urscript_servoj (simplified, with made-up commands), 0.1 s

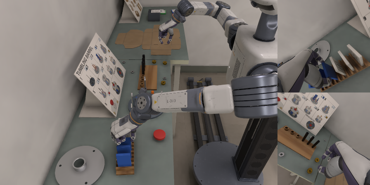R joints 84 88 -65 130 -103 77 -137, 441 -352 174, 1 0 -100, 100 0 1, 12, tips 15 28 124, 15 66 126, 7 43 74, -10 40 66, -21 39 59. L joints -42 134 24 104 79 -36 66, 600 332 97, 0 0 -100, -99 -12 0, 30, tips 15 -14 125, 15 -76 125, 6 -44 70, -10 -40 62, -21 -40 56. Torso joints 625. Base. Camera 455 856 771, 11 -77 -63, -99 -10 -5
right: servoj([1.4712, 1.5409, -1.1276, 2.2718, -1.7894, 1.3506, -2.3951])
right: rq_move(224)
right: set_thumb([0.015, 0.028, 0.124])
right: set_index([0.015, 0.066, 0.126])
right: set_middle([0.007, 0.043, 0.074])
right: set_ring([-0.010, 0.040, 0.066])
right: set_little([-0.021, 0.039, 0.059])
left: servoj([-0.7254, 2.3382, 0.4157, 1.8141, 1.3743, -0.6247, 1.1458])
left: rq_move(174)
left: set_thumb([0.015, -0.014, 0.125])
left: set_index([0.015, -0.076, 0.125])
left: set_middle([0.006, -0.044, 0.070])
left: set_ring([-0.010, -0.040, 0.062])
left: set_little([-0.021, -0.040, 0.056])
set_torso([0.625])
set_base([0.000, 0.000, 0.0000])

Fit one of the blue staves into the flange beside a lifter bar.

right: servoj([1.4713, 1.5432, -1.1275, 2.2732, -1.7885, 1.3495, -2.3955])
right: rq_move(225)
right: set_index([0.015, 0.065, 0.125])
right: set_ring([-0.010, 0.041, 0.066])
right: set_little([-0.021, 0.040, 0.058])
left: servoj([-0.6741, 2.3367, 0.4255, 1.8092, 1.4547, -0.6597, 1.0740])
left: rq_move(213)
left: set_thumb([0.016, -0.030, 0.123])
left: set_index([0.016, -0.061, 0.122])
left: set_middle([0.006, -0.044, 0.067])
left: set_ring([-0.010, -0.040, 0.060])
left: set_little([-0.021, -0.040, 0.055])
